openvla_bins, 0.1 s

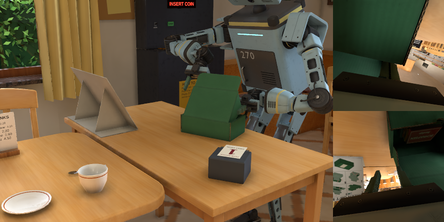R 115 -107 1781, -38 82 -43, 87 16 -46, 44. L 314 2 1645, -55 32 -77, 84 16 -53, 2. Base. Camera 541, -1 -97 -26

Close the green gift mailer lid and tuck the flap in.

116 119 127 142 108 124 186 128 128 128 128 128 128 1 128 128 128
